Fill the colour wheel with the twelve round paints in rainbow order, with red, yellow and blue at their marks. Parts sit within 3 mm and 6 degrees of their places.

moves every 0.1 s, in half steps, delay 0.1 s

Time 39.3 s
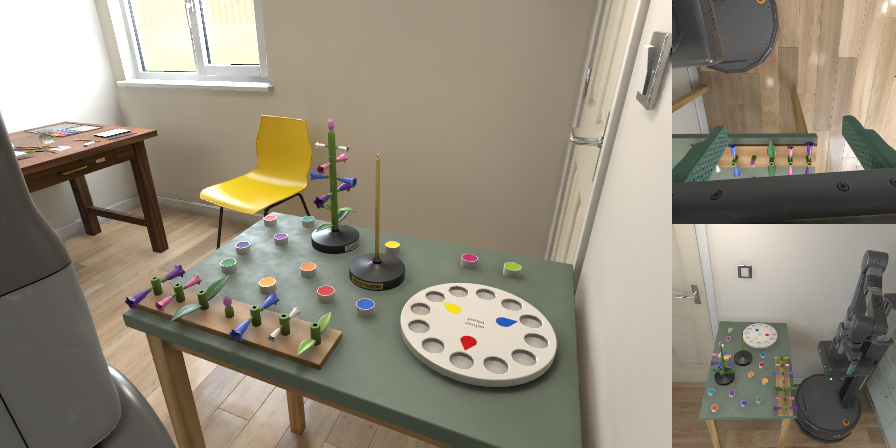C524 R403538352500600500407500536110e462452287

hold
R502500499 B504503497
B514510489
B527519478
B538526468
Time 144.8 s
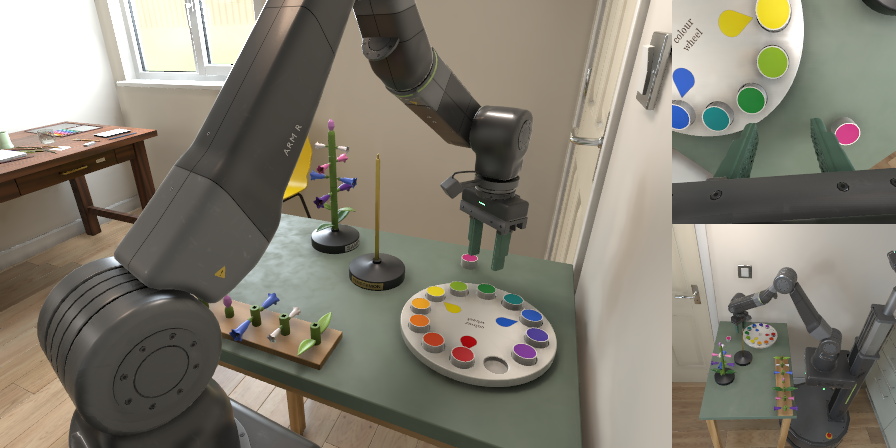C524 R565599423499600499460500592050e505483381

R501518590
R500524564
R500524539
R500514516
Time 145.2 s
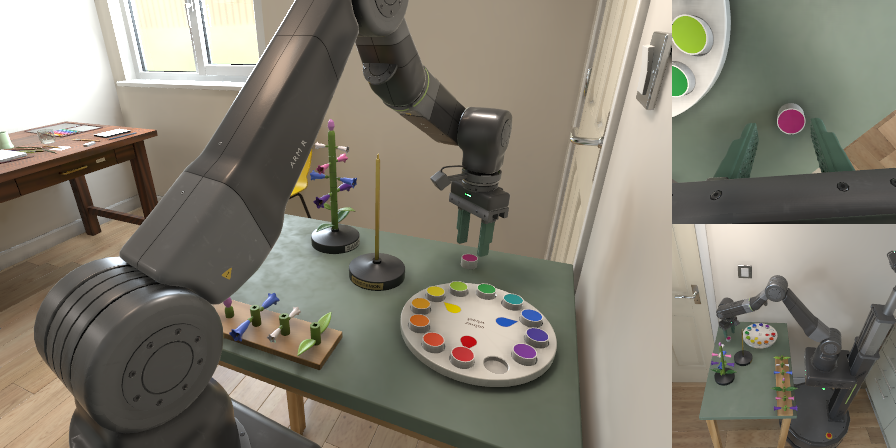C524 R565604437499600499460500592050e506491390

hold
hold
hold
hold
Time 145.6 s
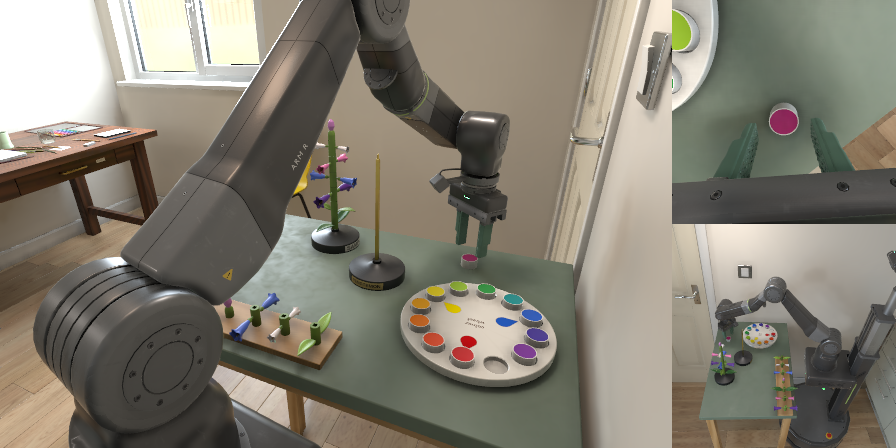C524 R565605438500600500460500592050e506492391

hold
R501498497
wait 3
R497514499
R497530499
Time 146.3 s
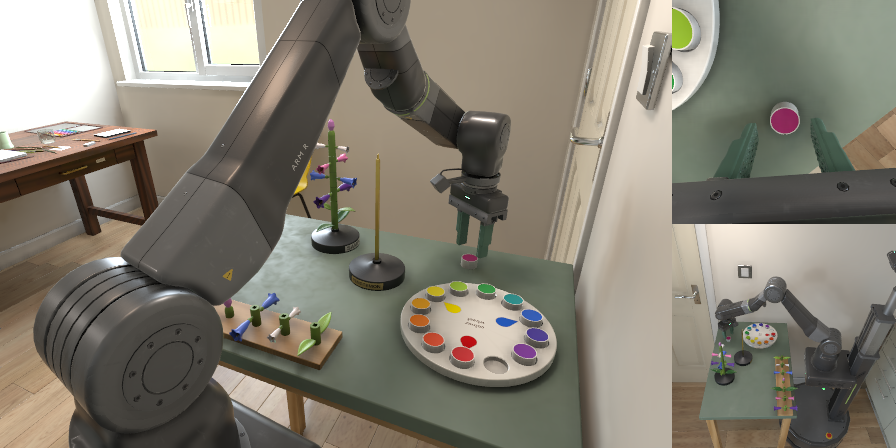C524 R566605438500600500460500592050e507493391

R497532499
R497524499
R497512499
hold
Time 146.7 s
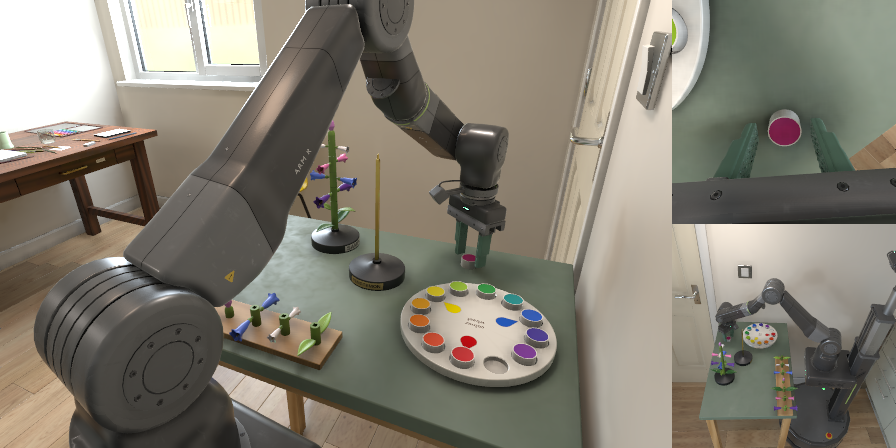C524 R565611438499600500460500592050e508495393

hold
R499498498500500500478
hold
hold
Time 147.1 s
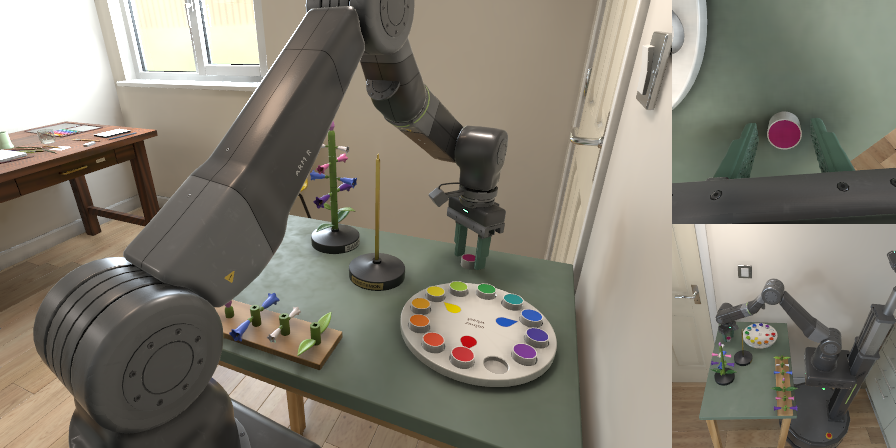C524 R565611438499600500460500592038e508495393

hold
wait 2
R499480498
R498460492
R493448467
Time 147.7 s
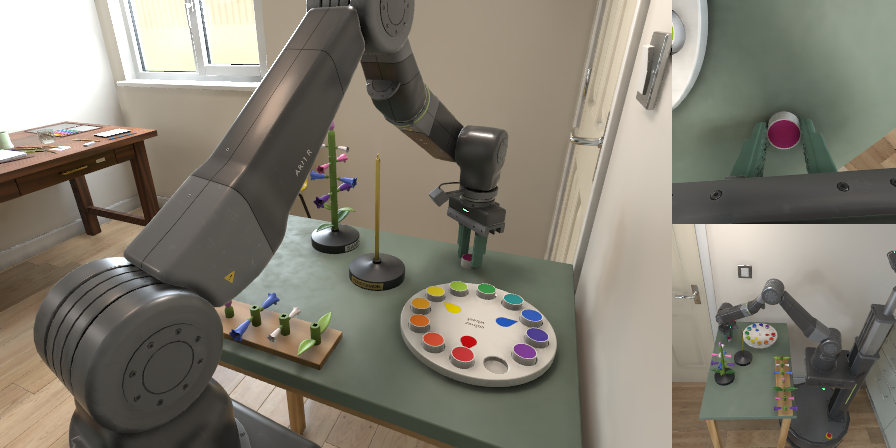C524 R565609438499600500460500592031e507493391

R487448441
R485458417
R482472404
R479486399
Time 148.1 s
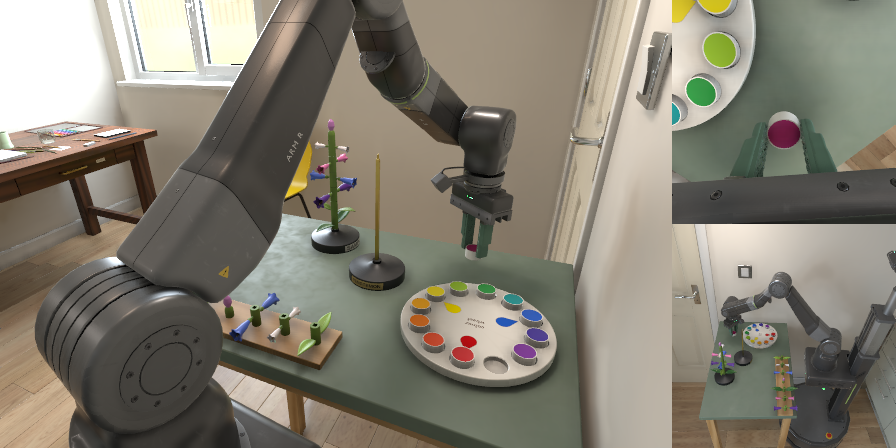C524 R563600424500600500460500592031e504482380

R479494399
R479498399
R481498398
R479498399
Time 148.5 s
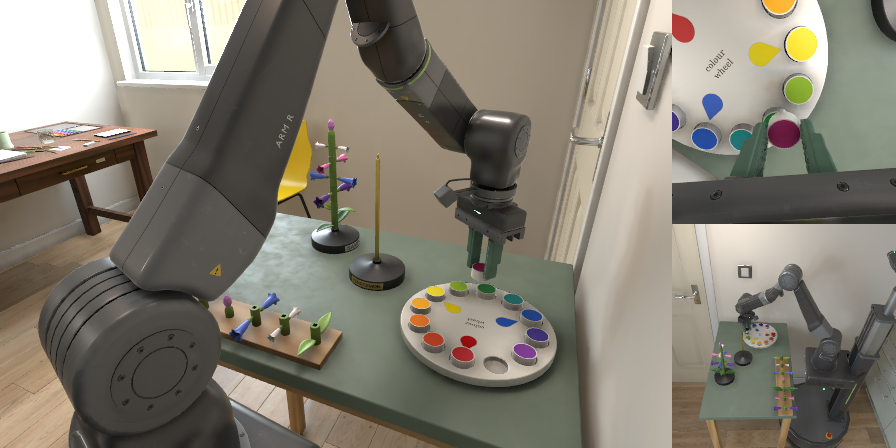C524 R559599403499600500460499591031e502474369

R479498399
R479500399
R482500400
R481506407
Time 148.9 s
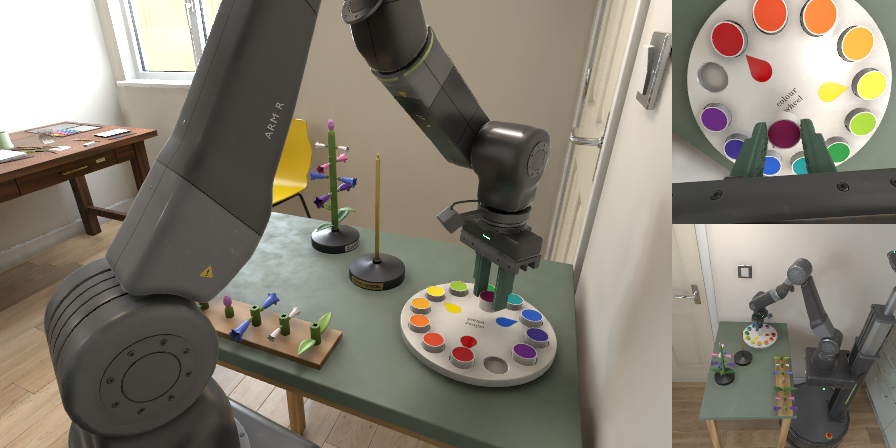C524 R556599381499600500460499592031e500468359

R483512418
R489516440
R492518461
R495512482
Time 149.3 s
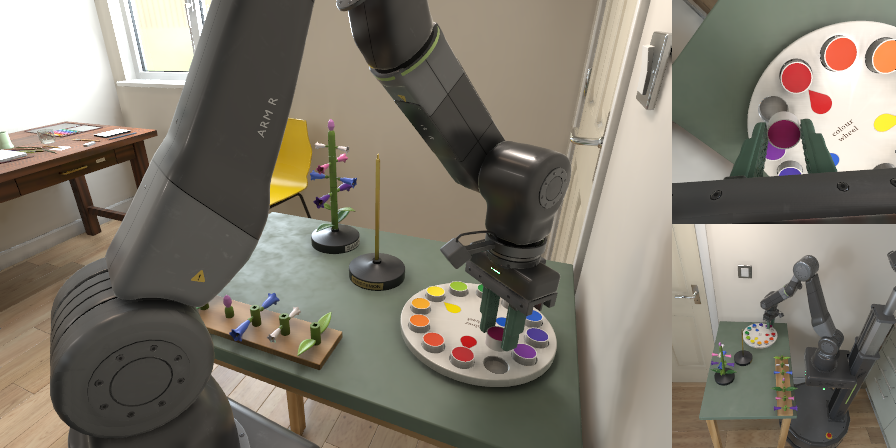C524 R553601366499600500460499592031e502467354

R497504495499500498500
hold
hold
hold
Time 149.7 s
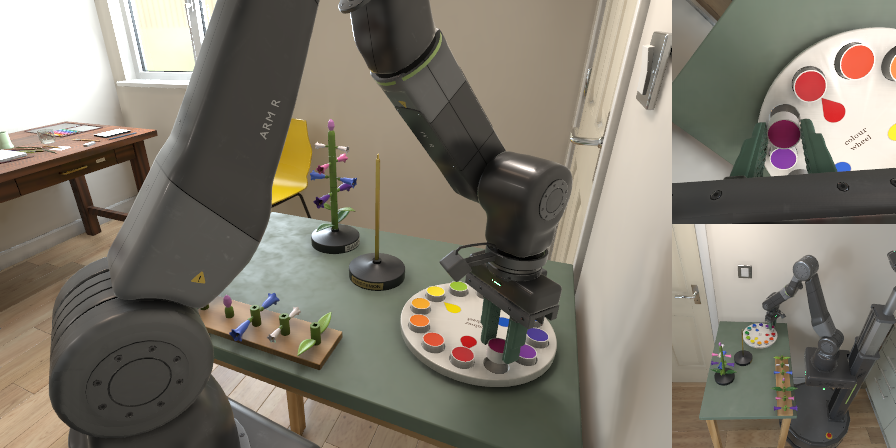C524 R553603364500600500460500591031e502468354

hold
R497510499
R497520499
R497524499
R498520501
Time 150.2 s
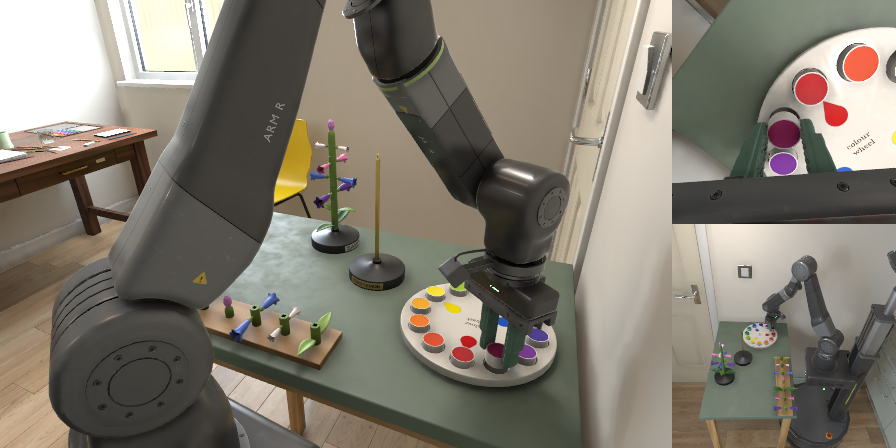C524 R553606364500600500460500592031e504469355

R498514501
R499508498500500500513
R499504498
hold
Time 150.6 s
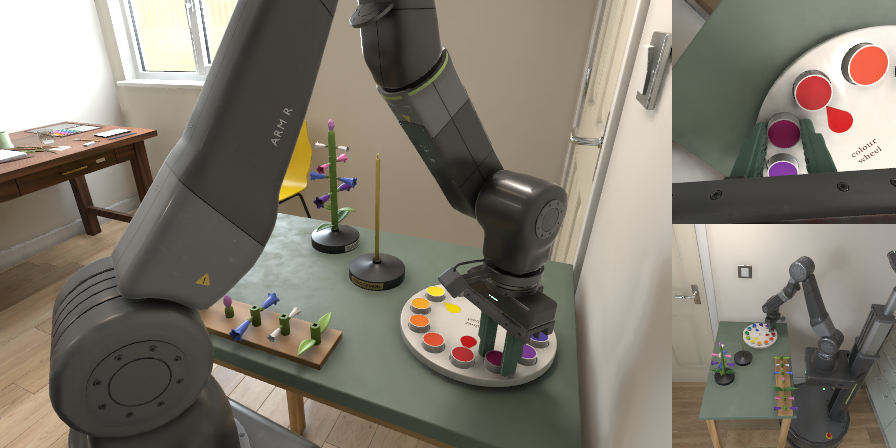C524 R553609364500600500460500592031e506471356

hold
hold
hold
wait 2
R496482500
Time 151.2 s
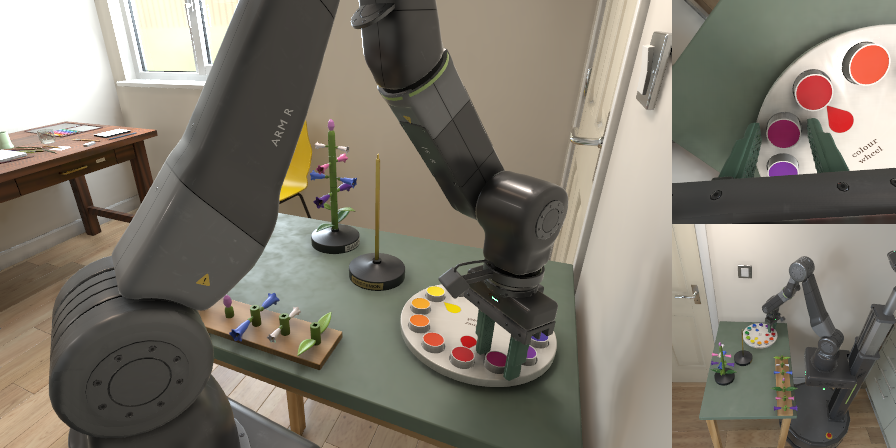C524 R553609364500600500460500592044e506471356

R495460503
R492438507
R489424513500500500535
R482414524
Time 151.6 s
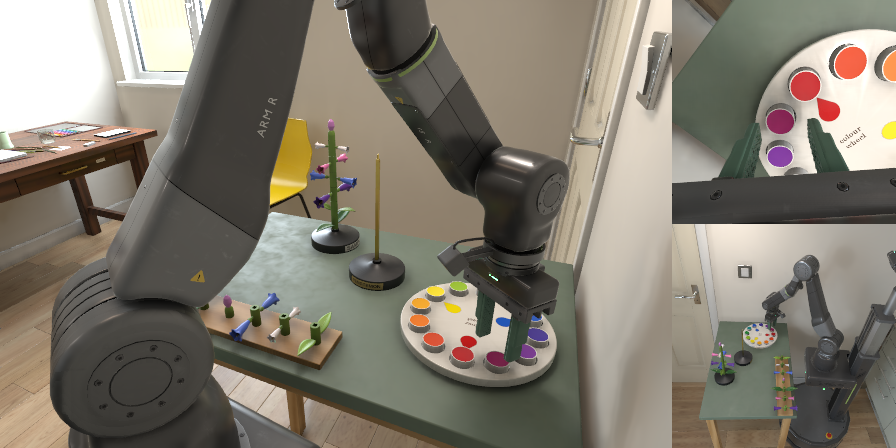C524 R552597366500600500460500592044e497465352

R477412532500500500540
R472416539500500500540
R470420545500500500539
R469430546
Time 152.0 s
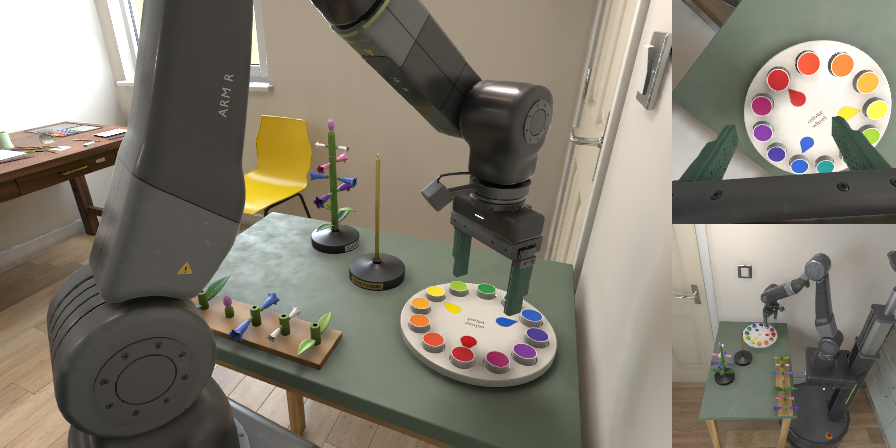C524 R547579374500600499460501592110e483458348

R471440542
R475456533
R482470524
R492484514
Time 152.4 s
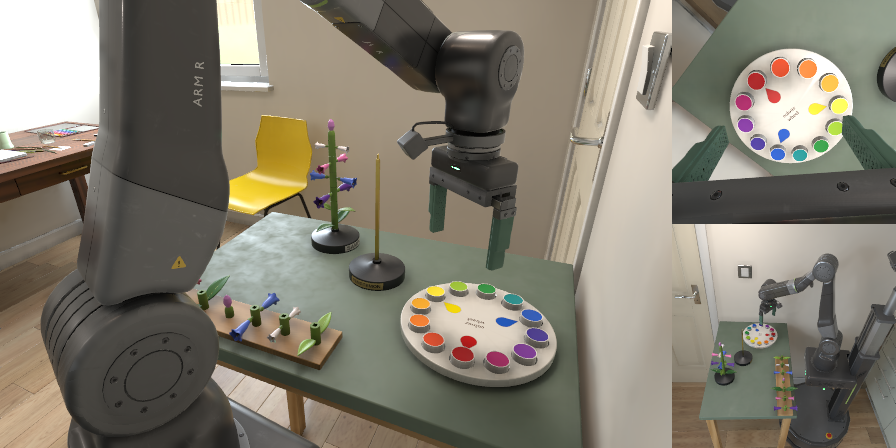C524 R541569381500600499460501592110e476456345

hold
hold
R497500499
hold
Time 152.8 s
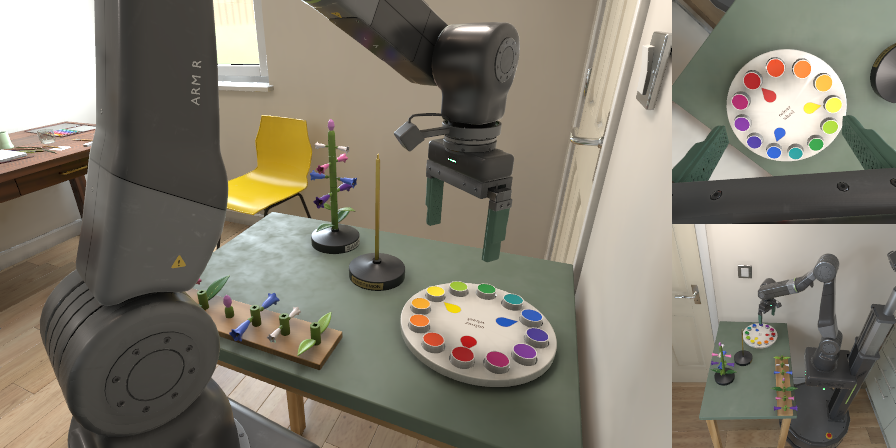C524 R541569382500600499460500592110e476456345

hold
hold
hold
hold
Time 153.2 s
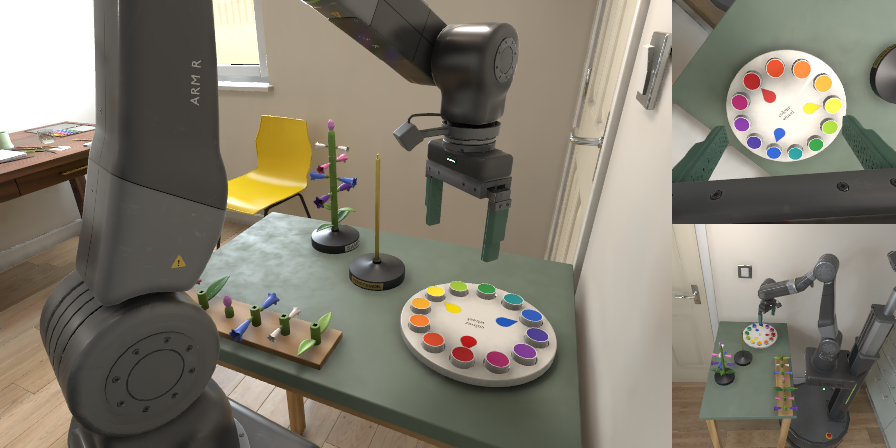C524 R541569382500600500460500592110e475456345

hold
hold
hold
hold
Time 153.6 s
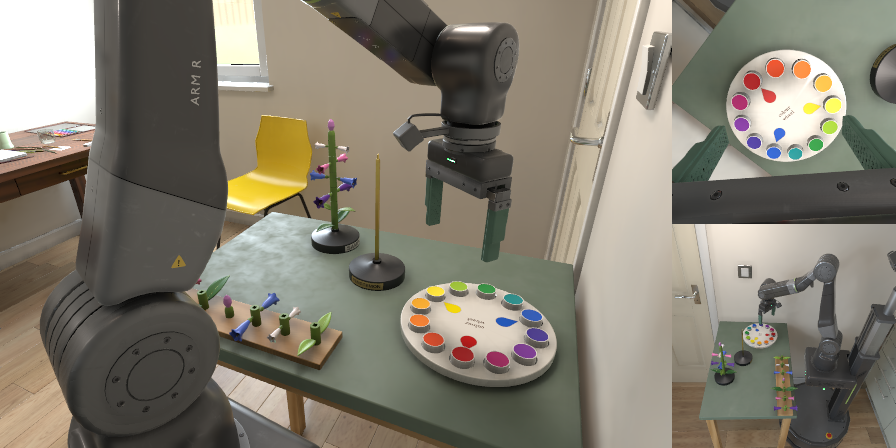C524 R541569382500600500460500592110e476456345

done
